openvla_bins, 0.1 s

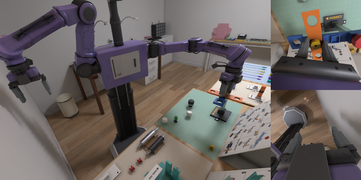R -448 24 578, 10 84 53, -87 33 -36, 94. L 498 11 704, 9 85 53, 90 -29 32, 39. Base. Camera 682, -10 -84 -53

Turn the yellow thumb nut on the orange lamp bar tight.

128 128 128 128 128 128 255 128 128 127 125 96 107 106 128 128 128
